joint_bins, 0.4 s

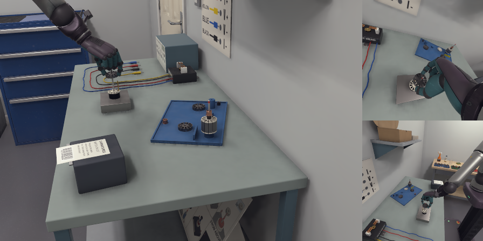R joints -42 33 -8 110 -66 30 133, 515 214 122, 13 17 -98, 81 -58 1, 25, tips 14 19 125, 15 73 125, 6 45 63, -10 43 56, -22 42 51. Torso joints 767. Base. Camera 386 -955 469, 27 86 -42, 95 -32 -4

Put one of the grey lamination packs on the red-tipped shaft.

122 145 121 128 105 118 160 26 128 128 128 128 128 128 128 128 128 128 128 128 128 128 128 128 128 128 128
